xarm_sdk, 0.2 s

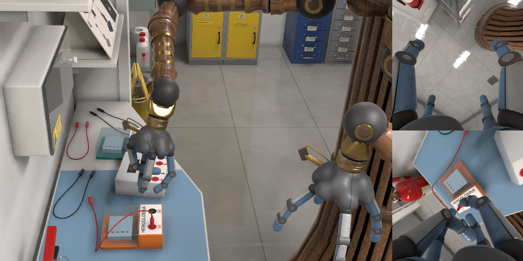R 690 -13 163, 29 19 -94, -95 21 -25, 0, tips 0 35 121, 20 0 179, 0 45 179, -20 0 179. L 372 456 317, 9 -5 -99, -31 -95 3, 195, tips 0 110 179, 110 0 179, 0 -110 179, -110 0 179. Base. Camera 948 1250 1127, -27 -81 -52, -96 29 3
right.set_servo_cartesian([690.3, -13.1, 162.6, -165.3, 13.7, -98.7])
right.set_gripper_position(0)
right.move_thumb(0.0, 34.7, 121.3)
right.move_index(19.6, 0.3, 178.7)
right.move_middle(0.0, 44.8, 178.7)
right.move_ring(-19.6, 0.3, 178.5)
left.set_servo_cartesian([372.3, 455.9, 317.0, 178.5, -5.7, -18.0])
left.set_gripper_position(850)
left.move_thumb(0.0, 109.8, 178.8)
left.move_index(109.9, 0.0, 178.8)
left.move_middle(0.0, -109.8, 178.8)
left.move_ring(-109.8, 0.0, 178.8)
base.move(0.0, 0.0, 0.0)

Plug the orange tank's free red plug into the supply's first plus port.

right.set_servo_cartesian([696.4, -27.6, 165.7, -170.8, 16.4, -119.1])
right.move_thumb(0.0, 34.6, 121.5)
right.move_index(19.7, 0.6, 178.5)
right.move_middle(0.0, 44.3, 178.6)
right.move_ring(-20.1, 1.1, 178.4)
left.set_servo_cartesian([371.8, 455.2, 317.4, 178.7, -5.6, -18.0])
base.move(0.0, 0.1, 0.0)
